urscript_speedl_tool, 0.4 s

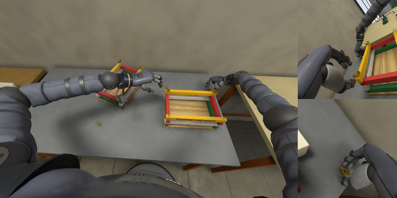R 433 609 531, 0 100 0, -34 0 94, 21, tips 15 27 125, 24 63 126, 7 64 125, -10 40 66, -21 39 60. L 35 424 378, 54 82 20, -77 57 -27, 30, tips 15 -24 124, 23 -69 126, 6 -69 126, -10 -40 66, -22 -39 59. Base. Camera 624, 0 81 59, 100 0 0

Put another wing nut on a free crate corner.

speedl(in_tool([0.000, 0.000, 0.000, 0.00, 0.00, 0.00]), a=5) # right
rq_move(255) # right
set_thumb([0.000, 0.010, 0.000]) # right
set_index([0.000, -0.009, 0.000]) # right
set_middle([0.000, -0.012, 0.000]) # right
set_ring([0.000, 0.000, 0.000]) # right
set_little([0.000, 0.000, 0.000]) # right
speedl(in_tool([0.000, 0.000, 0.000, 0.00, 0.00, 0.00]), a=5) # left
rq_move(174) # left
set_thumb([0.000, 0.000, 0.000]) # left
set_index([0.000, 0.000, 0.000]) # left
set_middle([0.000, 0.000, 0.000]) # left
set_ring([0.000, 0.000, 0.000]) # left
set_little([0.000, 0.000, 0.000]) # left
set_base([0.000, 0.000, 0.000])
